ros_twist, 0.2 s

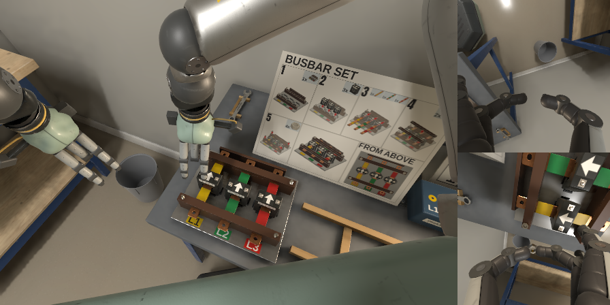R 464 14 128, 15 5 -99, -96 23 -13, 7, tips 0 -14 129, 23 77 145, 0 10 131, -23 77 145. L 477 279 174, 33 4 -94, 72 63 28, 19, tips 0 20 129, 23 -103 129, 0 -18 130, -23 -103 129. Base. Head -9 56. Camera 125 -10 593, 55 -9 -83, -16 -99 0

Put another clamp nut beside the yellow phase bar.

right_twist: {linear: {x: -0.234, y: 0.127, z: -0.058}, angular: {x: -0.19, y: 0.24, z: 1.43}}
right_gripper: {position: 0.000}
right_thumb: {thumb_x: 0.000, thumb_y: 0.000, thumb_z: 0.000}
right_index: {index_x: 0.000, index_y: 0.000, index_z: 0.000}
right_middle: {middle_x: 0.000, middle_y: 0.000, middle_z: 0.000}
right_ring: {ring_x: 0.000, ring_y: 0.000, ring_z: 0.000}
left_twist: {linear: {x: 0.000, y: 0.000, z: 0.000}, angular: {x: 0.00, y: 0.00, z: 0.00}}
left_gripper: {position: 0.020}
left_thumb: {thumb_x: 0.000, thumb_y: 0.000, thumb_z: 0.000}
left_index: {index_x: 0.000, index_y: 0.000, index_z: 0.000}
left_middle: {middle_x: 0.000, middle_y: 0.000, middle_z: 0.000}
left_ring: {ring_x: 0.000, ring_y: 0.000, ring_z: 0.000}
cmd_vel: {linear: {x: 0.000, y: 0.000}, angular: {z: 0.00}}
head: {pan: 0.00, tilt: 0.00}
